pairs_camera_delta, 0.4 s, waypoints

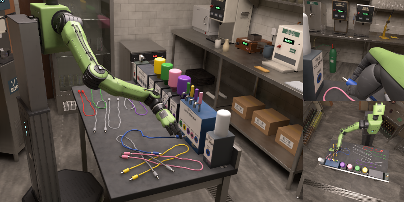R 127 156 1345, 51 83 22, 15 17 -97, 4, tips 15 35 124, 15 61 126, 7 45 63, -10 43 55. Base. Camera 845, 4 -90 -42

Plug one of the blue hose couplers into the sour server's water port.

position x=+0 y=-1 z=+1 grip=-4 thumb thumb_x=+0 thumb_y=+9 thumb_z=-3 index index_x=+1 index_y=-9 index_z=-3 middle middle_x=+0 middle_y=+0 middle_z=+1 ring ring_x=+0 ring_y=-1 ring_z=+1 | base forward=+14 left=+0 turn_left=-1.4
